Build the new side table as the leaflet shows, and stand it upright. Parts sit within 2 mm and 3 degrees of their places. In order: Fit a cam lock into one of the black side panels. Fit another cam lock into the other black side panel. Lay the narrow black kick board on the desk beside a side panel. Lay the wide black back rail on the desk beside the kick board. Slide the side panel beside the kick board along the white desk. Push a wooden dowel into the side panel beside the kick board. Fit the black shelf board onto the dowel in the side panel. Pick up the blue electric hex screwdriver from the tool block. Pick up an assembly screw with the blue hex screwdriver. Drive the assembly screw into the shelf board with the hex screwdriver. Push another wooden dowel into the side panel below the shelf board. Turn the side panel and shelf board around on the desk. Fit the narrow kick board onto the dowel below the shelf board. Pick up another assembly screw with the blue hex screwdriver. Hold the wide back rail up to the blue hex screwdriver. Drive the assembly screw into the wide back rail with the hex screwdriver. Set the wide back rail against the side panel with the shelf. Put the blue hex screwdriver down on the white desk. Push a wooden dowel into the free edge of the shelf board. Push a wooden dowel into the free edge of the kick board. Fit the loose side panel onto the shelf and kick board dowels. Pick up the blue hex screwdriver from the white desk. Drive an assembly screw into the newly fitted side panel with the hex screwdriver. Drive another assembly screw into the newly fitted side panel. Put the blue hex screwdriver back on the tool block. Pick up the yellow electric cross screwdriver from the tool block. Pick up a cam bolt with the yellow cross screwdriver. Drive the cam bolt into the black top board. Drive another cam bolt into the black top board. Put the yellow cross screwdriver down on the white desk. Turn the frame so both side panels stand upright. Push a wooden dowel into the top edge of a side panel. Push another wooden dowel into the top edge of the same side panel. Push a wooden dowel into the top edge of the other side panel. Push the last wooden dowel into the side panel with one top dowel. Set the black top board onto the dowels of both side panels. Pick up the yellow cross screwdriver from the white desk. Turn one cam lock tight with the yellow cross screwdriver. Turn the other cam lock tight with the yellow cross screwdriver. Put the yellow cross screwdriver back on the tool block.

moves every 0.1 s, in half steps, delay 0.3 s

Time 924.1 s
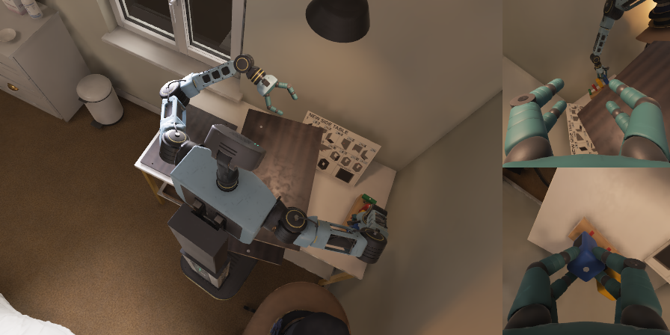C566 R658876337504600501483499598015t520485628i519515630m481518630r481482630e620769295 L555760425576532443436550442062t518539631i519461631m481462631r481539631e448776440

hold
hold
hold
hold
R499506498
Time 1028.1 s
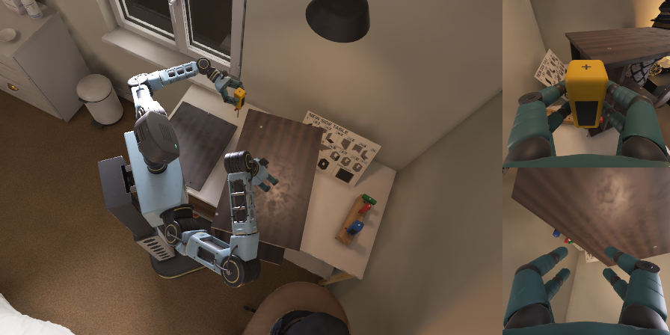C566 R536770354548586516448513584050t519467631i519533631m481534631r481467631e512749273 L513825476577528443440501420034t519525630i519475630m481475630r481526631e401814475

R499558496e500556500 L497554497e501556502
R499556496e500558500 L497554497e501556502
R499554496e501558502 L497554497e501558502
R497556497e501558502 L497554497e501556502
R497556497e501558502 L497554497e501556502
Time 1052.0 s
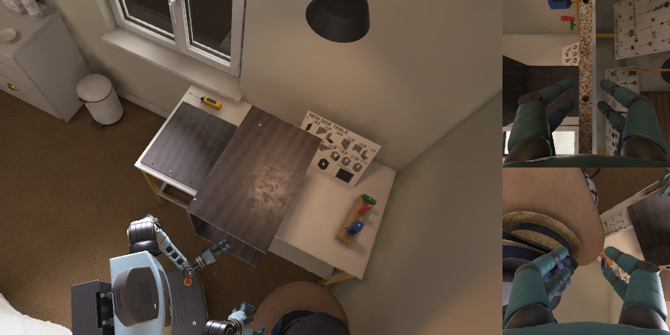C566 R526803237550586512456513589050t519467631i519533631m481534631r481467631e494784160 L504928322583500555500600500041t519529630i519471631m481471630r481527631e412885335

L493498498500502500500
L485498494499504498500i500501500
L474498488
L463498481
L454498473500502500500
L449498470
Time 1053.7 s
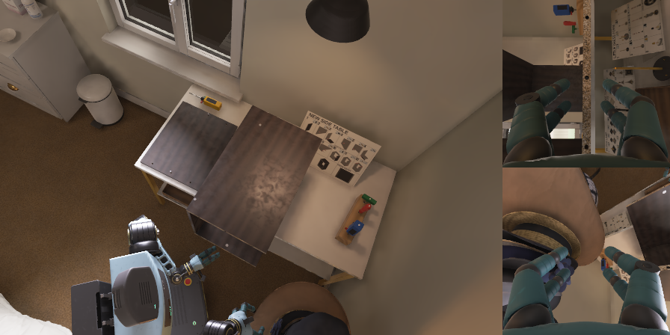C566 R526803237550586512456513589050t519467631i519533631m481534631r481467631e494784160 L490928313585500553500600500045t519530631i519470631m481469631r481531631e405884333

B454491500
B461492501
B476495501
B491500502
B496507506
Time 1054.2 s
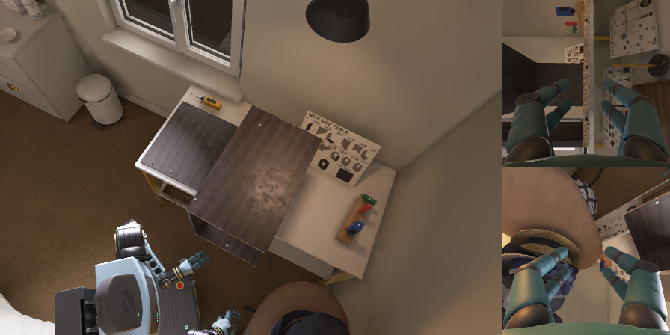C566 R511803230550586512456513589050t519467631i519533631m481534631r481467631e480784153 L475927307585500553500600500045t519530631i519470631m481469631r481531631e390883327

B493514513
B487522521
B481529528
B476536535
B472541541
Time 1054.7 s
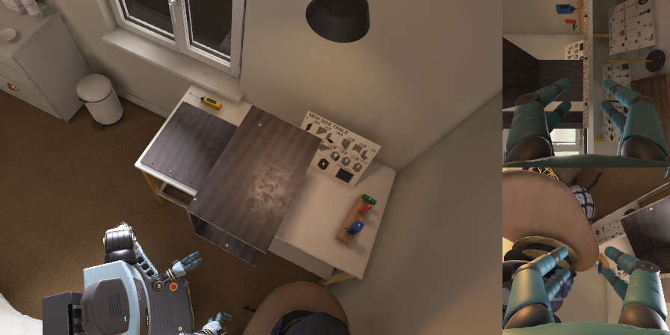C566 R506804232549586513455513588050t519467631i519533631m481534631r481467631e474784154 L468928308584501555499600500045t519530631i519470631m481469631r481531631e381884326

B469547546
B465551551
B462556555
B460558558
B459560560
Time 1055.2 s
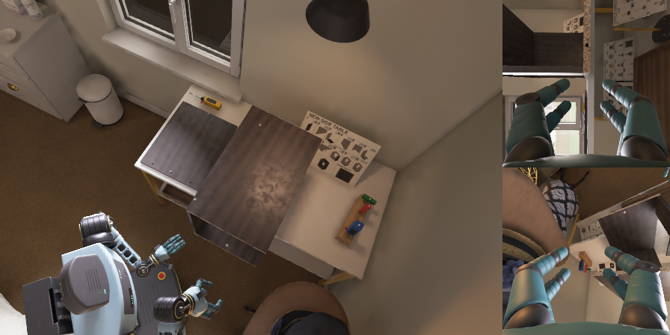C566 R488803260547586519444513582050t519467631i519533631m481534631r481467631e468784180 L441928331576500565500600500045t519530631i519470631m481469631r481531631e354884338

B458561561
B458562562
B458561561
B459559559
B461557556
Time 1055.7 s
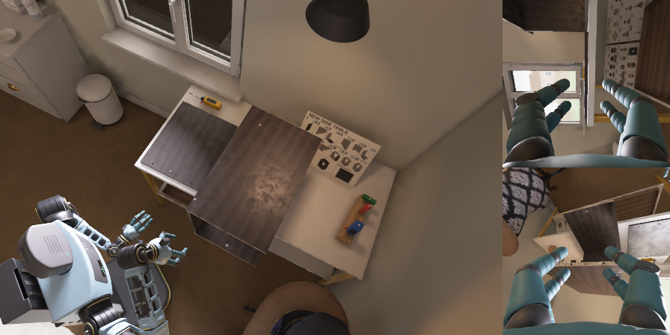C566 R458803297543586527430513570050t519467631i519533631m481534631r481467631e451784218 L399928358563500578500600500045t519530631i519470631m481469631r481531631e307884349

B464553553
B467549549
B470544544
B475539538
B479532531
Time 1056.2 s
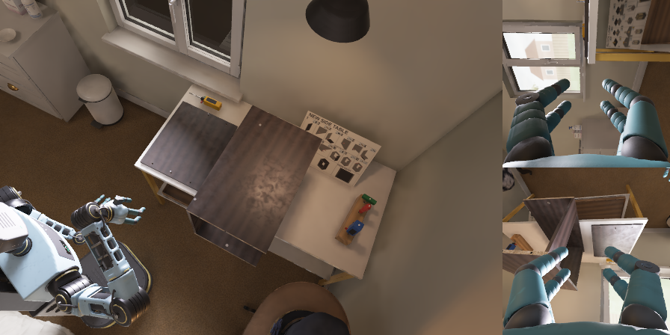C566 R412803334536586536416513552050t519467631i519533631m481534631r481467631e427784252 L341928380544500590500600500045t519530631i519470631m481469631r481531631e259884351

B484525524
B489518517
B494510510
hold
hold
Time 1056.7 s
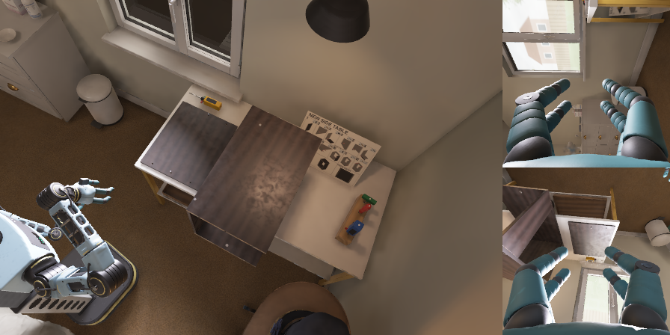C566 R383803350531586540410513541050t519467631i519533631m481534631r481467631e409784270 L307928386532500595500600500045t519530631i519470631m481469631r481531631e229884347

hold
hold
hold
hold
R497506497e500506500 L499506498e500506500
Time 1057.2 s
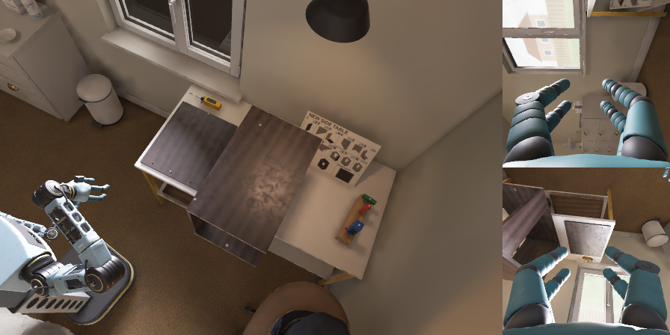C566 R380803351530586541409513539050t519467631i519533631m481534631r481467631e406784272 L303928386530500595500600500045t519530631i519470631m481469631r481531631e225884346

R499518498e500520500 L499518498e500520500
R499536498e500538500 L499536498e500538500
R499552498e500552500 L499552498e502552499
R499566498e502560499 L499566498e506560498
R499568498e503562497 L500568500e507560499
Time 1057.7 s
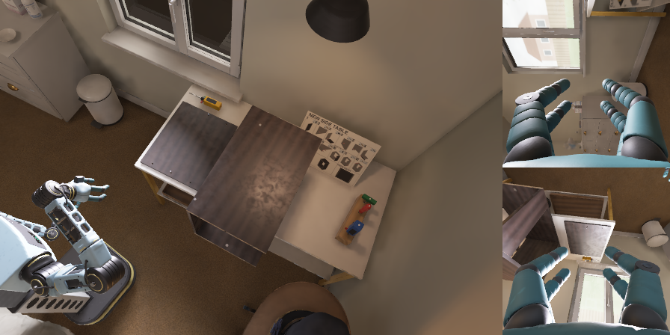C566 R380804351530586541409513539050t519467631i519533631m481534631r481467631e406785272 L303928386530500595500600500045t519530631i519470631m481469631r481531631e225884346

R499562498e503558500 L500562500e504558499
R497554497e501556502 L499556498e500554500
R496550498e500554500 L499552498e498554501
R496554498e500556500 L499556498e500556500
R497554500e500556500 L499554498e498556501
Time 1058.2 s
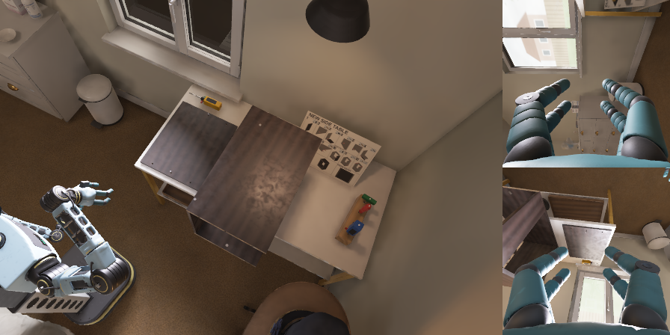C566 R380817351530586541409513539050t519467631i519533631m481534631r481467631e407796272 L303941386530500595500600500045t519530631i519470631m481469631r481531631e226896346

R499556498e500556500 L498556501e500556500
R499550498e500554500 L499550498e497554500
R499540498e496548501 L499540498e493550501
Re497532503 L499524498e493534501
hold
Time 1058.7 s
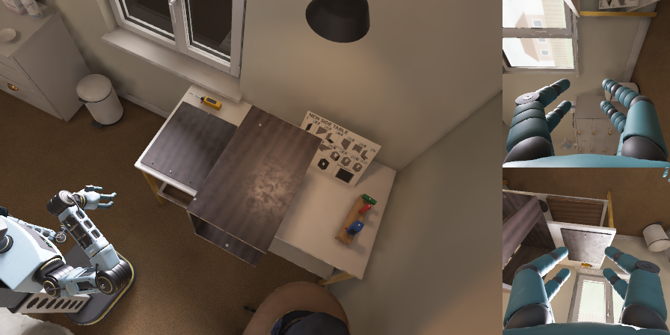C566 R380828351530586541409513539050t519467631i519533631m481534631r481467631e407808272 L303952386530500595500600500045t519530631i519470631m481469631r481531631e226907346

hold
hold
hold
Le505500519
Le509500539
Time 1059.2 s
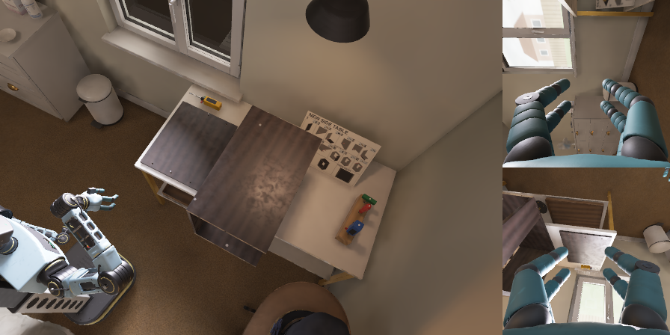C566 R380833351530586541409513539050t519467631i519533631m481534631r481467631e406814272 L303958386530500595500600500045t519530631i519470631m481469631r481531631e225914346

Le515500555
R498496501503500500500t500501500i500498500m500498500r500502500 L504494499e518498556
R501484507508500504500t500511498i500483497m500483497r500517497 L520482499497504500500e516498544
R503470516518498509500t500503500i500496500m500496500r500504500 L541464497497508500500
R508454525526496512500t500499501i500501501m500501501r500499501 L567448496494512500500
R510442534534496516500t500496501i500506501r500494501 L587436492494514500500
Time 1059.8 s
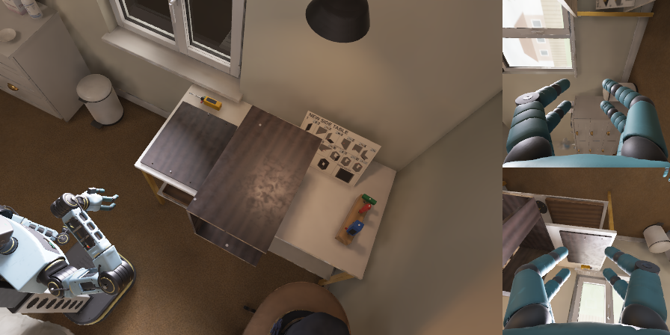C566 R380833351530586541409513539050t519467631i519533631m481533631r481467631e406814272 L303958386530500595500600500045t519530631i519470631m481469631r481531631e227914353

R512436537538496518500 L603430489493518501500
R514436538542494519500 L611428486493520501500
R512440537544492521500 L616430483494522500500
R514444535544492521500 L617434480494524500500
R514450532544492521500 L620440478496526498500e561510511
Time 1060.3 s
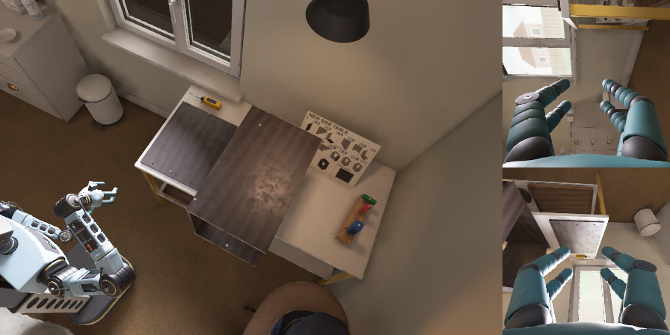C566 R381824357522580556408498539044t519470631i519530631m481530631r481470631e407816271 L317948385537504593500600496045t519530631i519470631m481469631r481531631e231914357

R514456530542492522500 L622444474496528498500e567510512
R515462527542490522500e513534468 L623450470497530497500e573508509
R513466525542490522500 L625454466499530498500e575506505
R515470524542488522500 L625460463500532497500e578502503
R515474521541488523500 L624466458502532499500e581498503
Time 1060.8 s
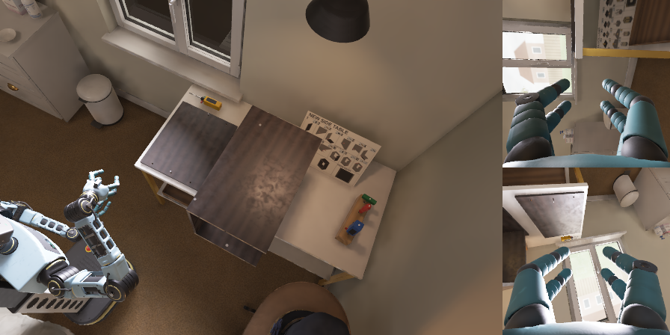C566 R384812365508562578408474530045t519469631i519530631m481530631r481470631e410821267 L341935381551508586499600492045t519530631i519470631m481469631r481531631e242916359

R515482518542486525500 L623474454502534499500e582494502
R514488517540486526500 L622480450503534497500e582490502
R514492514539486525500 L621488443505536496500
R515498511537484526500 L616496439506536495500
R515504508536484527500 L608504438507536496500
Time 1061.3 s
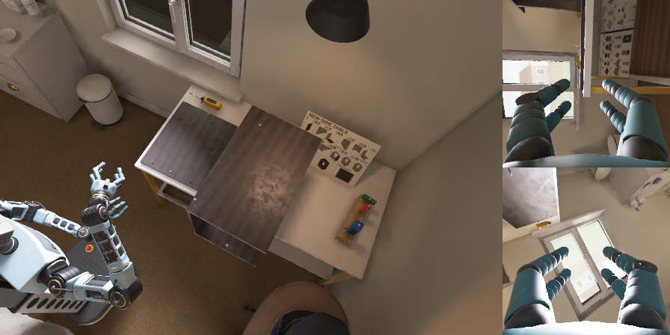C566 R388806371492538592413453512045t519469631i519531631m481530631r481470631e412829261 L368927374568507573498600492045t519530631i519470631m481469631r481531631e259917359

R517510504534482529500 L596510440507534496500
R517516501533482530500 L578514447507528499500
R519522497531482531500 L557514460504522499500
R520530493530482532500 L532510476503514500500
R522538489525484533500
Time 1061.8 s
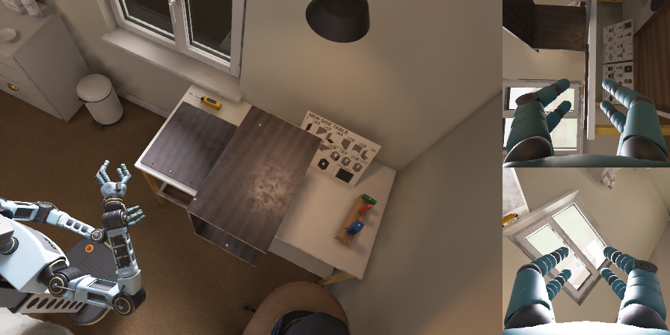C566 R391805373477510597424437488045t519469631i519531631m481530631r481470631e414838255 L392926361583501556500600498045t519530631i519470631m481469631r481531631e275914357

R521544485520484536500
R520548483514486535500
R518554475508488538500 L497500500
R520558468501490541500
R519560461492494543500
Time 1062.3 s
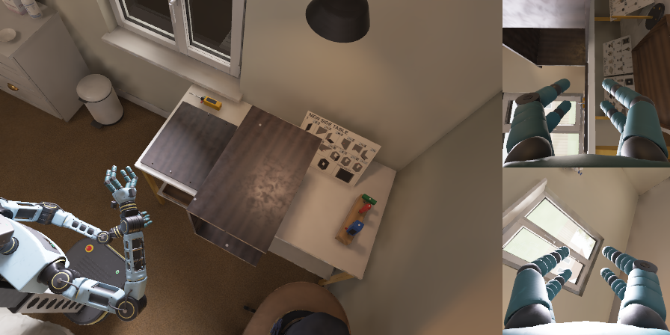C566 R395811372466484593443425467045t519469631i519531631m481530631r481470631e413849250 L400928356588500548500600500045t519530631i519470631m481469631r481531631e281912356

R518554456483498543500
R511542457478502539500
R505530459474506537500e471492443
R498516463469508534500e473478447
R496504467467512533500
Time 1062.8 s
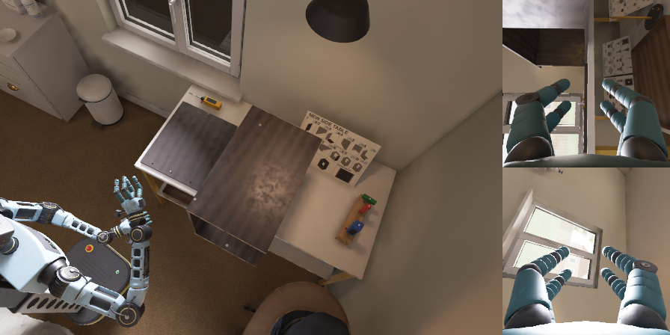C566 R400823365467475591468412465045t519469631i519531631m481530631r481470631e410862244 L400928356588500547500600500045t519530631i519470631m481469631r481531631e281912356

R492492472466514528500
R492482475469516526500
R492478481474516519500
R496476485480514517500
R495482491488510510500
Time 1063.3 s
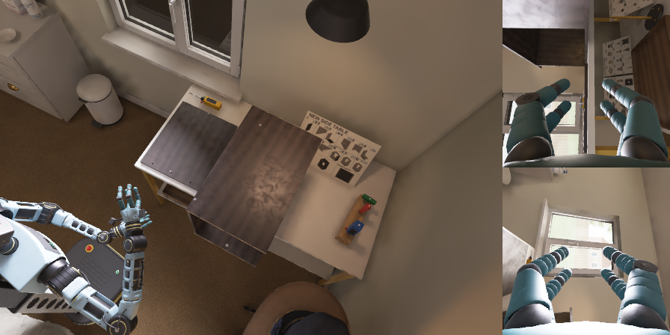C566 R401827358478488597490402486045t519469631i519531631m481530631r481470631e405858233 L400928356588500547500600500045t519530631i519470631m481469631r481531631e281912356

hold
hold
R497498500
hold
hold
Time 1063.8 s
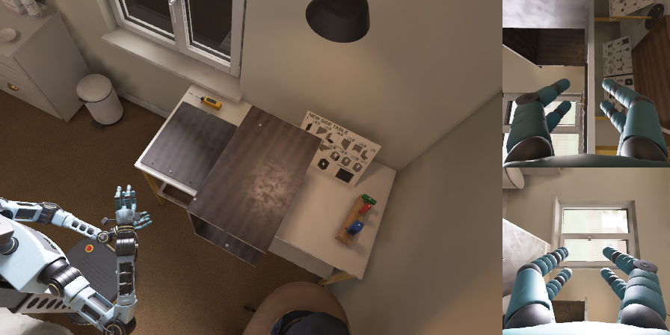C566 R401823355487500599500400500045t519469631i519531631m481530631r481470631e404856232 L399928356588500547500600500045t519530631i519470631m481469631r481531631e281912356

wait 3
Re502514506
Re505524509
R496498498500500500500e506534513
Re507534520
Re508544525
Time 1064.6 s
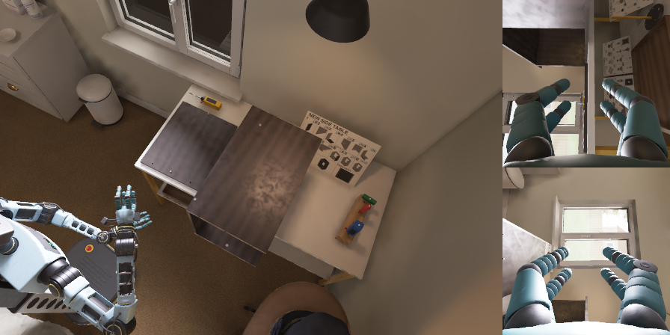C566 R401823355488500599500400500045t519469631i519531631m481530631r481470631e404856232 L399928356588500547500600500045t519530631i519470631m481469631r481531631e281912356

R497498500e510554534
Re510566546
Re509580560
Re505590577
Re500596594
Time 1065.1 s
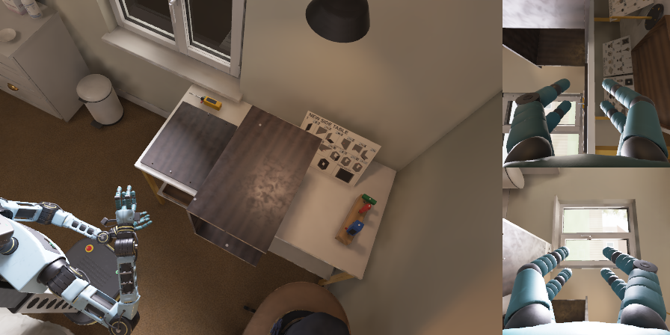C566 R401823355488500599500400500045t519469631i519531631m481530631r481470631e405864236 L399928356588500547500600500045t519530631i519470631m481469631r481531631e281912356

Re493596610
Re485592622
Re476584633
Re466572640
Re459556638
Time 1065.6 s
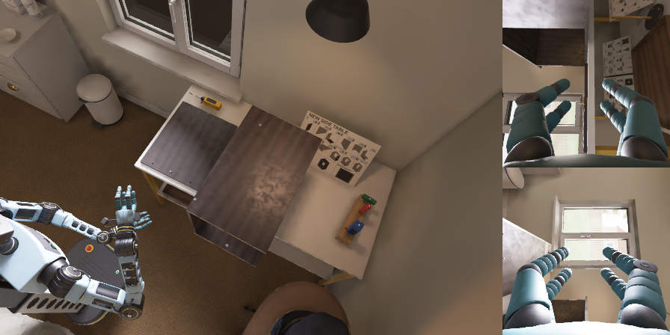C566 R401823355488500599500400500045t519469631i519531631m481530631r481470631e406882251 L400928356588500547500600500045t519530631i519470631m481469631r481531631e281912356

R496498501e468534602
hold
hold
hold
hold
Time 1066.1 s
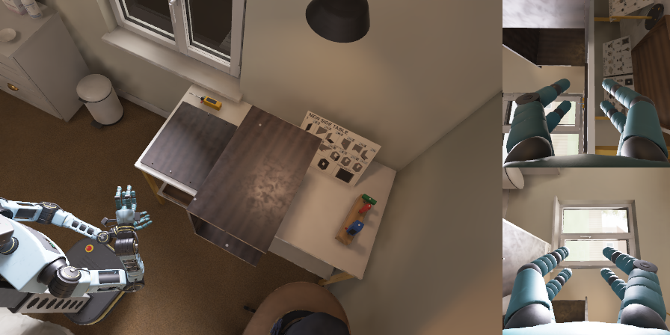C566 R401823355487500599500400500045t519469631i519531631m481530631r481470631e400896278 L399928356588500548500600500045t519530631i519470631m481469631r481531631e281912356

hold
hold
Le511490517
L499498498e519480531
Le526474541
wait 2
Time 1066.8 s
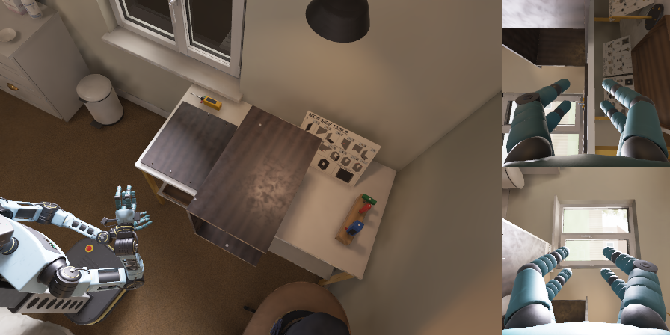C566 R401823355487500599500400500045t519469631i519531631m481530631r481470631e399896280 L399928356588500547500600500045t519530631i519470631m481469631r481531631e281912356

hold
L497498500
hold
hold
B500499500
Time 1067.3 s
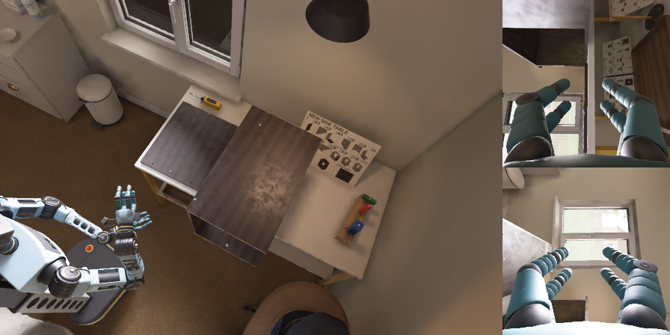C566 R401823355488500599500400500045t519469631i519531631m481530631r481470631e399896280 L400928356588500547500600500045t519530631i519470631m481469631r481531631e284908361

B501494500
B502486500
B504476500
B505468500
B506460500
B507453500
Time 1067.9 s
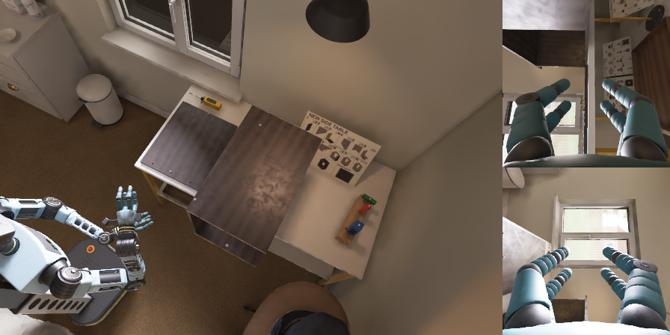C566 R403823354488500599500400500045t519469631i519531631m481530631r481470631e401896279 L402928355588500547501600500045t519530631i519470631m481469631r481531631e286908360

B509446501
B510441501
B510437500
B510434500
B511432500
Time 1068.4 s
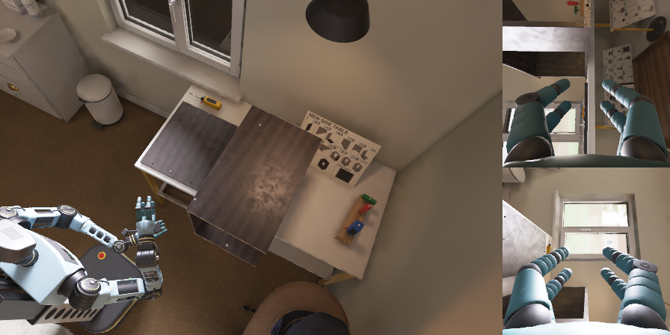C566 R424823343487500599500400500045t519469631i519531631m481530631r481470631e420896269 L423928344588500548500600500045t519530631i519470631m481469631r481531631e305908351

B511431500
B511432500
B510433501
B510436501
B510440500
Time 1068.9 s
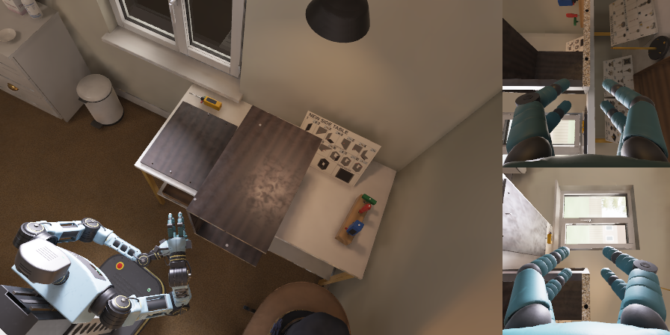C566 R456823327487500599500400500045t519469631i519531631m481530631r481470631e451896254 L454928328588500548500600500045t519530631i519470631m481469631r481531631e336908335

B509445500
B508451500
B506457500
B505465500
B504473500
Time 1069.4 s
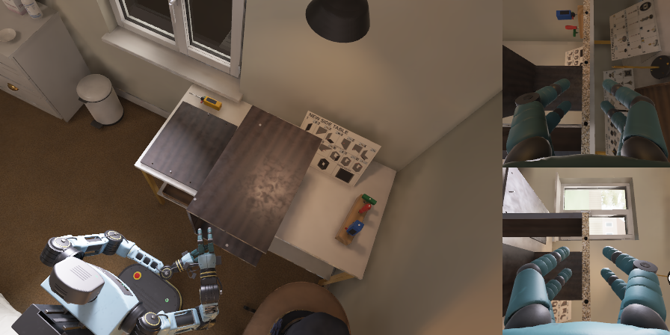C566 R484823313487500599500400500045t519469631i519531631m481530631r481470631e480896240 L482928314588500548500600500045t519530631i519470631m481469631r481531631e364908320

B503482500
B502491500
hold
hold
hold
